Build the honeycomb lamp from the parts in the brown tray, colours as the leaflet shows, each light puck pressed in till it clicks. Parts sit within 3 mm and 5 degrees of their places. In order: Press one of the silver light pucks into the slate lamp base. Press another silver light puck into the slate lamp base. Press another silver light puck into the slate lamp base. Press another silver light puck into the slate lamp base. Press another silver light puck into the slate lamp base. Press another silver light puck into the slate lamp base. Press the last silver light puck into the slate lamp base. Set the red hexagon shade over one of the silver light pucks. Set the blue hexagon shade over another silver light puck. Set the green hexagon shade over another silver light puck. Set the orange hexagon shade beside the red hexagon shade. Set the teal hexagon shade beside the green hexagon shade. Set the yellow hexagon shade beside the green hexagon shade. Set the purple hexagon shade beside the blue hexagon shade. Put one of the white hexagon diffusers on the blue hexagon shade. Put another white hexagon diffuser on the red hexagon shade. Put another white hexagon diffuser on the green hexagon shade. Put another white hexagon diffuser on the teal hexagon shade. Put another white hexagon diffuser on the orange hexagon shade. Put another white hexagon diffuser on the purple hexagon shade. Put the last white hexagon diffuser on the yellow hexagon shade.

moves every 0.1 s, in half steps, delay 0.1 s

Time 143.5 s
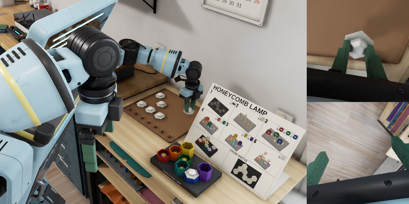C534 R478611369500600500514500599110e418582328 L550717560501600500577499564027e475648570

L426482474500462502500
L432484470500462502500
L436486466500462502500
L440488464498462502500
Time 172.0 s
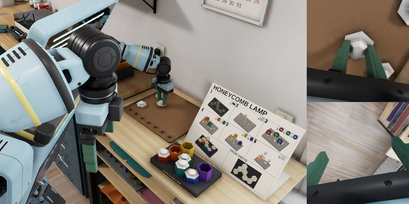C534 R478611369500600500514500599110e418582328 L520726589501600500431500572027e447649585

L508456426
L512462406
L512470400
L512476398
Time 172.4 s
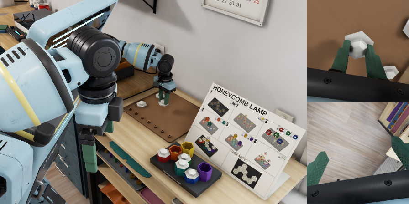C534 R478611369500600500514500599110e418582328 L522717573501600500431500572027e446648585

L512478398
L512480400
L512480398e548494482
L512482396
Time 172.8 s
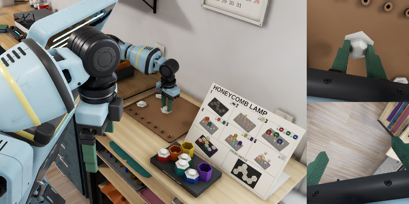C534 R478611369500600500514500599110e418582328 L525712551501600500431500572027e453649583

L512482398
L512484398
L512484398
L512486398500498500500
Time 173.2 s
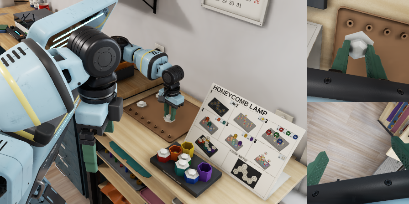C534 R478611369500600500514500599110e418582328 L528709529501600500431500572027e465648577

L512488398e564496454
L512490398e566494446
L512490396e564496442
L512494400e560498440
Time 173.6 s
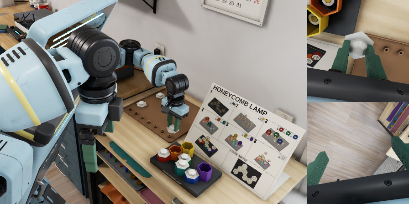C534 R478611369500600500514500599110e418582328 L531706503501600500430500571027e483647564

L510500408e554500440
L508508428
L506510452
L504510478
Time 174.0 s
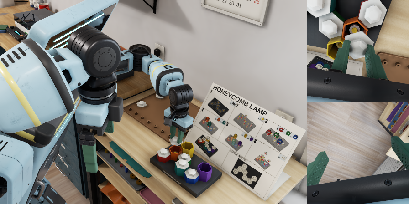C534 R478611369500600500514500599110e418582328 L532707488500600500430500571027e491647554

hold
L500500500
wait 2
L498506500
L498514502498500500500
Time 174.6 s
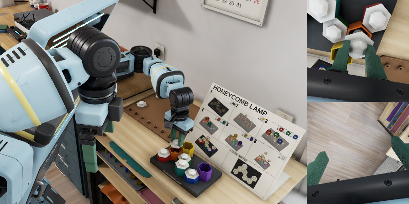C534 R478611369500600500514500599110e418582328 L533707487501600500430500571027e492648552

L500520502
L500520500
L500518500
L500516500
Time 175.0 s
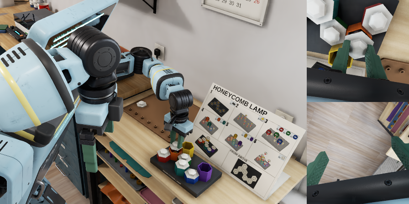C534 R478611369500600500514500599110e418582328 L533711487501600499430501571027e492650553

L500514500
L500512500
L500512500
L500510500
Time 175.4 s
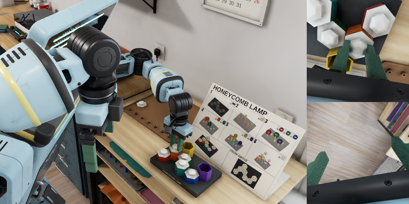C534 R478611369500600500514500599110e418582328 L533714487501600499430501571027e492651553

L500506500
hold
hold
L500502500500500500510
L500502500500500500508
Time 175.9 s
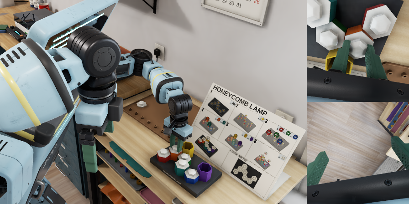C534 R478611369500600500514500599110e418582328 L533715487501600499430501571027e492652552

hold
hold
L500488500
L498466502
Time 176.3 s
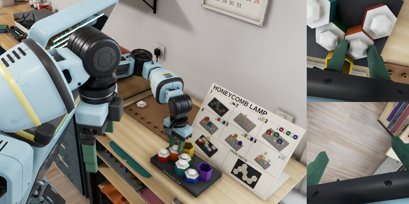C534 R478611369500600500514500599110e418582328 L533716487501600499430501571035e492652552

L490456524
L478468562e460478552
L466484592
L462494600
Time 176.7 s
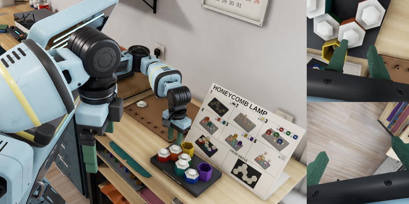C534 R478611369500600500514500599110e418582328 L529708496501600499430501571035e484648562

L460500600
L462504600
L462506600
L462506602
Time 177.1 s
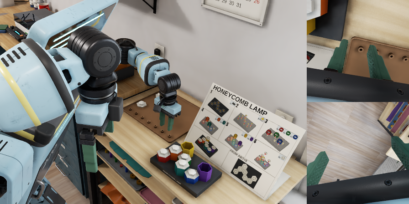C534 R478611369500600500514500599110e418582328 L521708517501600499430501571035e466648576

L462508602
L462510600
L462510600500502500500
L462510600
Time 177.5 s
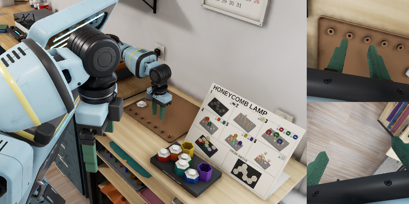C534 R478611369500600500514500599110e418582328 L513710537501600499430501571035e452648583

L462514602
L464514600
L462516600e432498510
L462516600e438500504
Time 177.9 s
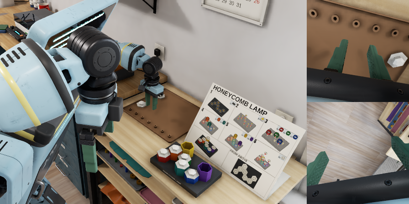C534 R478611369500600500514500599110e418582328 L505712558501600499431501572035e434646587

L464520598e446500502
L464524596e454498500
L472524580e466498500
L478524556e482500498
